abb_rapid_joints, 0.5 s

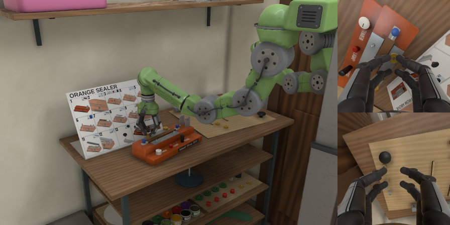R joints 25 -28 87 56 113 156 23, 421 -359 135, 0 0 -100, 43 90 0, 28, tips 18 -22 146, 18 22 146, -18 22 147, -18 -22 147. L joints 9 21 32 58 122 145 -38, 588 283 88, 0 1 -100, 87 49 0, 9, tips 19 11 146, 18 -14 146, -18 -11 146, -18 10 146. Torso joints 704. Base. Camera -375 1157 716, 64 -67 -38, -72 -69 -1
T_ROB_R: MoveAbsJ [25.4,-27.5,87.4,55.6,113.4,155.6,23.3], vmax, fine, tool0;
T_ROB_R: g_MoveTo 28.0;
T_ROB_R: Set_thumb [18.4,-21.7,146.3];
T_ROB_R: Set_index [18.4,22.3,146.4];
T_ROB_R: Set_middle [-18.4,22.0,146.8];
T_ROB_R: Set_ring [-18.4,-22.0,146.6];
T_ROB_L: MoveAbsJ [9.5,21.1,32.1,58.4,122.0,144.9,-38.3], vmax, fine, tool0;
T_ROB_L: g_MoveTo 9.2;
T_ROB_L: Set_thumb [18.6,11.4,145.7];
T_ROB_L: Set_index [18.4,-13.7,146.2];
T_ROB_L: Set_middle [-18.4,-10.7,145.6];
T_ROB_L: Set_ring [-18.4,10.1,145.7];
Set_torso [704.0];
Set_base [0.0,0.0,0.0];

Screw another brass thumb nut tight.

T_ROB_R: MoveAbsJ [25.3,-27.3,87.3,55.5,113.4,155.6,23.3], vmax, fine, tool0;
T_ROB_R: Set_thumb [18.4,-22.0,146.2];
T_ROB_R: Set_index [18.4,22.4,146.1];
T_ROB_R: Set_middle [-18.4,22.7,147.0];
T_ROB_R: Set_ring [-18.4,-22.0,146.7];
T_ROB_L: MoveAbsJ [9.7,13.5,43.8,52.5,125.0,141.2,-92.4], vmax, fine, tool0;
T_ROB_L: g_MoveTo 8.3;
T_ROB_L: Set_thumb [18.1,11.9,146.2];
T_ROB_L: Set_index [18.4,-12.5,145.9];
T_ROB_L: Set_middle [-18.4,-12.0,146.0];
T_ROB_L: Set_ring [-18.4,11.5,146.2];
Set_base [0.1,0.0,0.0];
